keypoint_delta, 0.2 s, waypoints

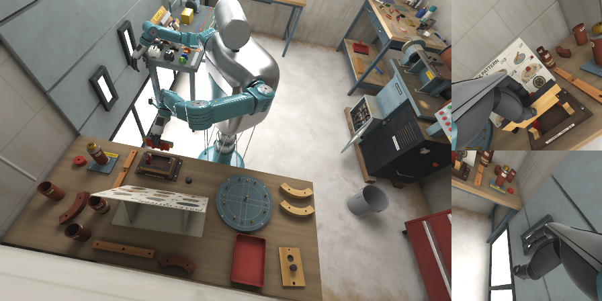R -422 815 1101, 0 100 1, -76 0 -65, 45, tips 15 17 125, 21 77 126, 4 77 125. L -241 843 583, -11 98 -15, 15 16 97, 13, tips 15 -33 124, 21 -61 126, 4 -61 125. Base. Camera 1877, 10 83 55, 99 -11 0

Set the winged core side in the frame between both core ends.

R500501499505499504497499499t500500500i500500500m500500500 L501571500498497488501501512t503480493i500513496m500506498 B500500500
